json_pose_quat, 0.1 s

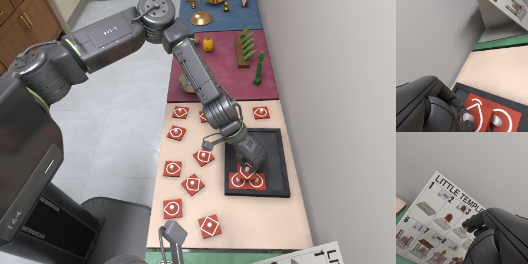R 555 -121 277, 0 0 -100, 100 0 0, 81, tips 13 -10 103, 18 89 104, 3 90 105, -11 90 102, -24 88 86. L 551 230 65, 0 0 -100, -94 34 0, 2, tips 13 -28 104, 13 -48 106, 5 -37 55, -8 -34 50, -18 -34 45. Base. Camera 531 -122 703, -19 57 -80, 97 22 -7
{"right": {"position": [0.555, -0.121, 0.277], "rotation": [0.000, -0.707, -0.707, 0.001], "gripper": 0.081, "thumb": [0.013, -0.010, 0.103], "index": [0.018, 0.089, 0.104], "middle": [0.003, 0.090, 0.105], "ring": [-0.011, 0.090, 0.102], "little": [-0.024, 0.088, 0.086]}, "left": {"position": [0.551, 0.230, 0.065], "rotation": [0.001, -0.574, 0.819, -0.002], "gripper": 0.002, "thumb": [0.013, -0.028, 0.104], "index": [0.013, -0.048, 0.106], "middle": [0.005, -0.037, 0.055], "ring": [-0.008, -0.034, 0.050], "little": [-0.018, -0.034, 0.045]}, "base": [0.000, 0.000, 0.000]}

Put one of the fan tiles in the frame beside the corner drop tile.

{"left": {"position": [0.527, 0.261, 0.051], "rotation": [0.000, -0.567, 0.824, 0.001], "gripper": 0.000, "thumb": [0.014, -0.038, 0.102], "index": [0.014, -0.039, 0.102], "middle": [0.005, -0.037, 0.054], "ring": [-0.008, -0.035, 0.048], "little": [-0.018, -0.035, 0.044]}}
